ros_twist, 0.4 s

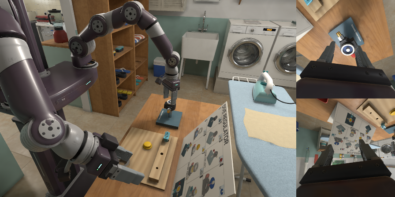R 539 -295 1072, 60 41 -68, -67 72 -15, 76. L 523 250 959, 0 0 -100, -73 69 0, 60. Base. Camera 670 -562 1453, -27 81 -52, 95 32 1

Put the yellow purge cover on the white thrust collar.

right_twist: {linear: {x: 0.000, y: -0.002, z: -0.001}, angular: {x: 0.00, y: 0.00, z: 0.00}}
right_gripper: {position: 0.076}
left_twist: {linear: {x: -0.043, y: -0.206, z: -0.008}, angular: {x: -0.01, y: 0.00, z: -0.39}}
left_gripper: {position: 0.060}
cmd_vel: {linear: {x: 0.000, y: 0.000}, angular: {z: 0.000}}
